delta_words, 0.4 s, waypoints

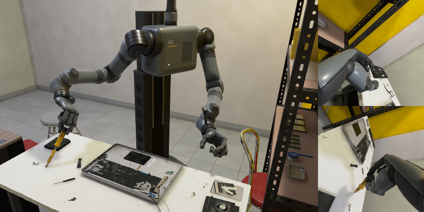R -385 470 879, -23 76 -60, 85 -15 -51, 6, tips 16 32 123, 25 63 124, 6 45 63, -14 43 56. L 196 501 794, -56 4 -83, -83 -9 55, 40, tips 16 -18 123, 26 -75 124, 6 -75 124, -13 -40 67. Camera 582, 0 38 92, 100 -1 0

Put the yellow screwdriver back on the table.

R right 8 down 40 away 22 tipaway 8 tipright 3 close 6t504515495i499485494m500500500r500500500 L right 0 open 1t500500500i500500500m500501500r500500499
